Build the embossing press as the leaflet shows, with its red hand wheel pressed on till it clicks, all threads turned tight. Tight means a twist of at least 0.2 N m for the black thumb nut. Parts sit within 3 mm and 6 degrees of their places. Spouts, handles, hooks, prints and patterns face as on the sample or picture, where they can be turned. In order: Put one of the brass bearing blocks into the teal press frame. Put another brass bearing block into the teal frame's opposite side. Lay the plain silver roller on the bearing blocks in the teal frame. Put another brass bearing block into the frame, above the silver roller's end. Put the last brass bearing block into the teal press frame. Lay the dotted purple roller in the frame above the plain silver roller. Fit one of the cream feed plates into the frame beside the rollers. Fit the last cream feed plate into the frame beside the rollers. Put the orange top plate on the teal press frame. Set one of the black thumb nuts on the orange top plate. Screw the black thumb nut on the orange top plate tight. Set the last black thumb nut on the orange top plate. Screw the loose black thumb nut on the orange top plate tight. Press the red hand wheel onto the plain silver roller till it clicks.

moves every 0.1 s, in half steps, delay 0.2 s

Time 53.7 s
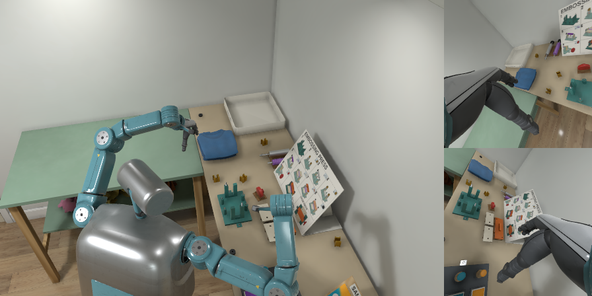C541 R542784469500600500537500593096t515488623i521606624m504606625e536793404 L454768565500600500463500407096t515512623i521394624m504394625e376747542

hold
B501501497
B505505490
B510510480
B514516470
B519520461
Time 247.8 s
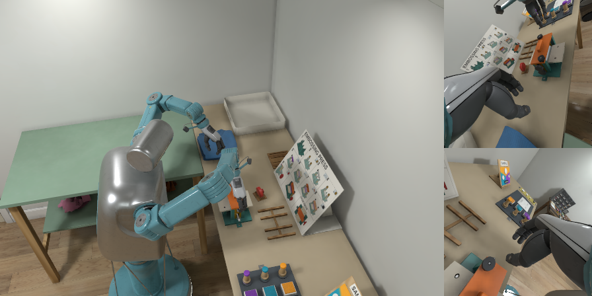C541 R506824521500600500526500403036t515522625i524572626m506572625e482753480 L476818606500600500411500546035t515478625i524428625m506428625e403786665

R489490447500462500500
R489490447500462500500
R487490448500464500500
R487490448499464503500
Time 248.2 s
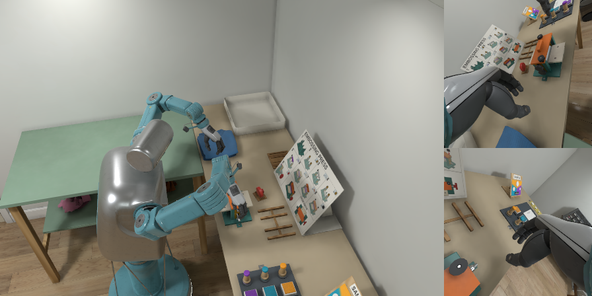C541 R504821509500600500551500414036t515522625i524572626m506572625e480750464 L477818606500600500411500546035t515478625i524428625m506428625e403786665

R489490447498466501500
R491494458500472500500
R493496471500478500500
R497498485
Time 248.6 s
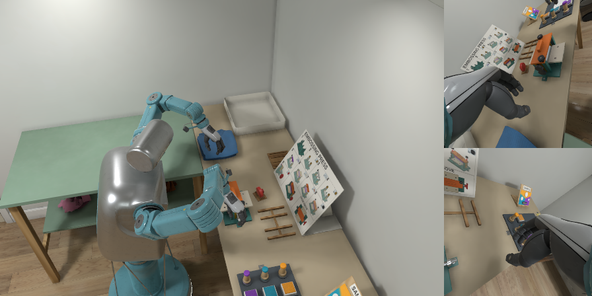C541 R501819498500600500572500431036t515522625i524572626m506572625e475751446 L476818606500600500411500546035t515478625i524428625m506428625e403786665

hold
R500500500500500500500
hold
B500500501
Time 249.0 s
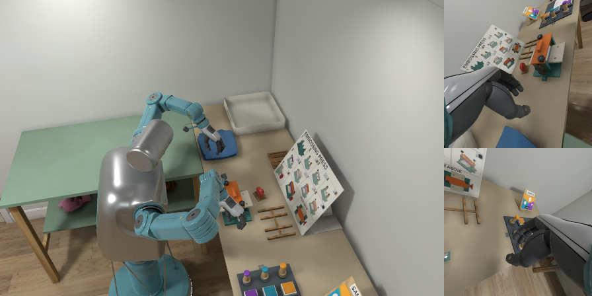C541 R500819494500600500579500439036t515522625i524572626m506572625e472753439 L476818606500600500411500546035t515478625i524428625m506428625e403786665

B497498509
B491496525
B485493543
B481490556
B479489562
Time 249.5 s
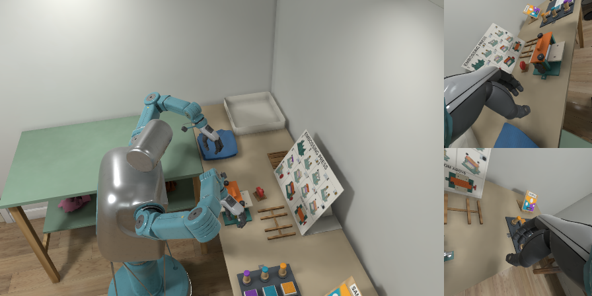C541 R501819496500600500580500440036t515522625i524572626m506572625e474753441 L474819607500600500411500545035t515478625i524428625m506428625e397786665

B479489563
B480489558
B484491548
R502500499 B489494533
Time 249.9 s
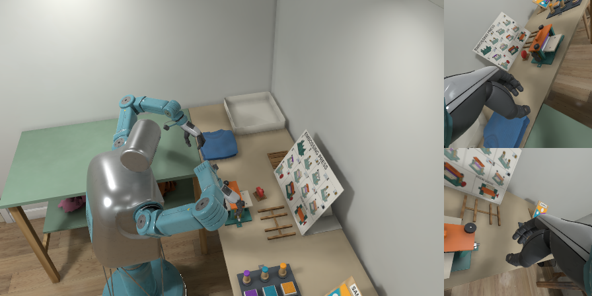C541 R496819512500600500590500457036t515522625i524572626m506572625e480753453 L448818617500600500404500526035t515478625i524428625m506428625e364786659

B495498516
hold
hold
hold
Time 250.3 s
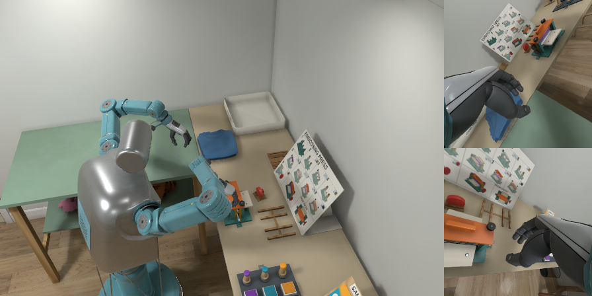C541 R492819521500600500594500467036t515522625i524572626m506572625e483753461 L434818620500600500401500516035t515478625i524428625m506428625e345786653

hold
hold
hold
R507504507502504499500t500496500i500504500m500504501
R514508517503512498500t500491500i500509500m500509501
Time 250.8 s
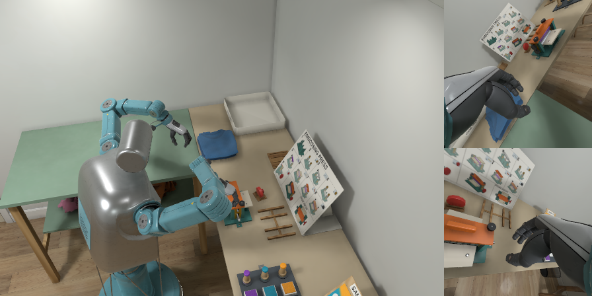C541 R492819521500600500594500467036t515522625i524572626m506572625e483753461 L434818620500600500401500516035t515478625i524428625m506428625e346786653

R525514534505520497500t500485500i500514500m500514500
R535518546506528494500t501487500i500512500m500512500
R541520552507532493500
R544522555510534493500m500503500
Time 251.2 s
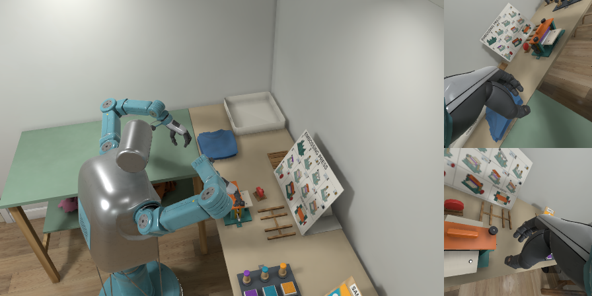C541 R495820525502600502591499459052t515514625i524581626m506581626e484753466 L434818620500600500401500516035t515478625i524428625m506428625e346786653

R542522556510534493500e507514572
R542522556509534492500e504516574
R542522556509534492500e501518571
R544522555509534492500
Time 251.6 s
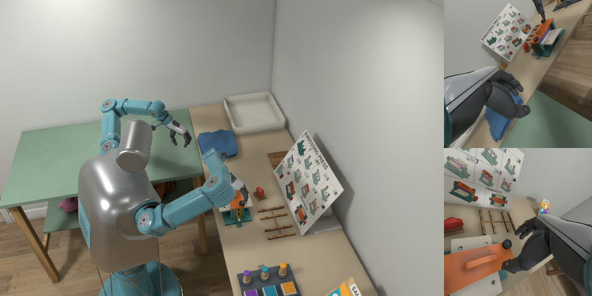C541 R505825537507600507578499438068t515505625i524588626m506588626e486756481 L434818620500600500401500516035t515478625i524428625m506428625e346786653

R544522555510534493500
R542522556510534493500
R542522556509534492500
R542522556509534492500
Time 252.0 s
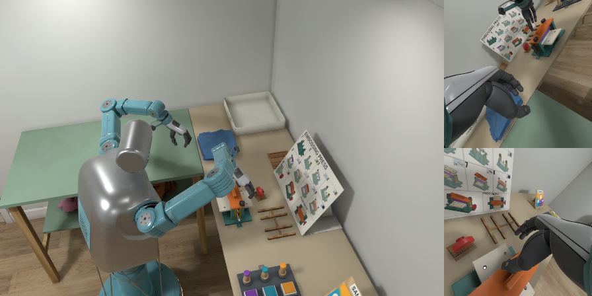C541 R514829549514598510560499420068t516505625i524588626m506588626e487761496 L434818620500600500401500516035t515478625i524428625m506428625e346786653

R544522555509534492500
R543524553507532493500
R531530539506522494500
R517534522505512497500
